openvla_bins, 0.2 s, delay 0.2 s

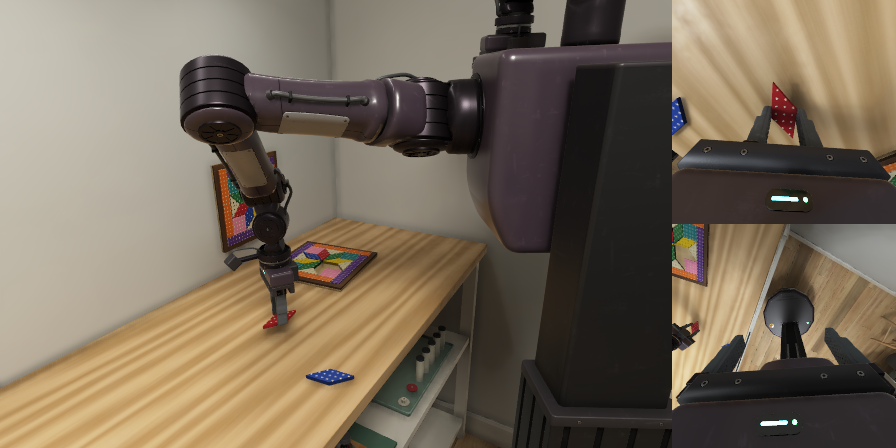R 346 -252 850, 4 94 33, 100 -1 -8, 110. L -122 195 909, 4 94 33, -38 -29 88, 34. Base. Camera 528, -4 -94 -33

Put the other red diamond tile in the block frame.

128 128 128 128 128 128 255 137 116 163 127 107 121 0 128 128 128
